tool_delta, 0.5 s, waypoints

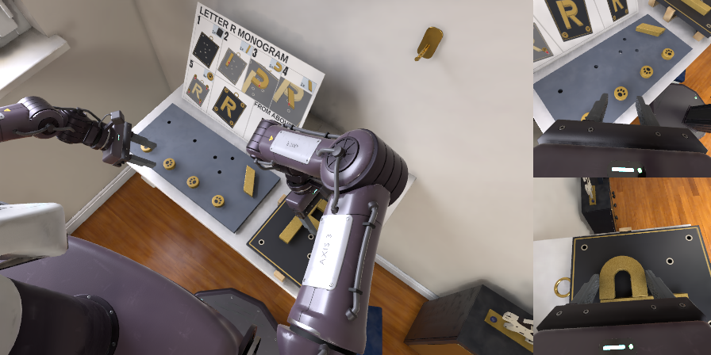R 127 854 303, 43 83 -35, -63 0 -78, 82. L -334 835 478, 63 77 7, 10 0 -99, 50. Base. Camera 906, -2 90 44, 100 2 0

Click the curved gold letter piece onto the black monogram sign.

R495500509500500500490 L501500500501500499500 B499500500
